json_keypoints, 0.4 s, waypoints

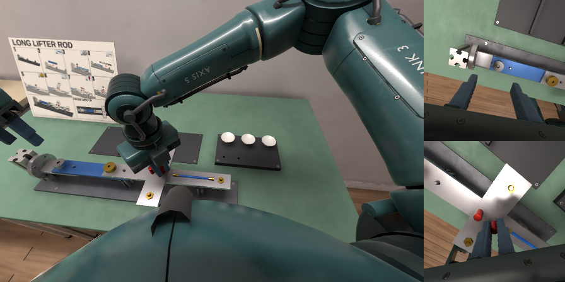R 333 74 126, 0 0 -100, 55 -84 0, 11. L 416 368 206, 0 0 -100, -24 -97 0, 57. Base. Head -10 50. Camera 105 -13 486, 63 -11 -77, -17 -98 0
{"right": {"points": [332.9, 73.6, 246.0, 324.9, 86.7, 126.0, 341.9, 60.8, 126.0]}, "left": {"points": [415.5, 367.6, 326.3, 406.7, 330.7, 206.2, 425.4, 405.1, 206.5]}, "base": [0.0, 0.0, 0.000], "head": [-0.173, 0.873]}

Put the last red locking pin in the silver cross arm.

{"right": {"points": [332.8, 73.5, 238.4, 327.9, 82.1, 118.4, 338.9, 65.3, 118.5]}, "left": {"points": [415.6, 367.8, 326.5, 406.8, 330.8, 206.4, 425.5, 405.3, 206.6]}, "base": [-0.1, 0.0, 0.000]}
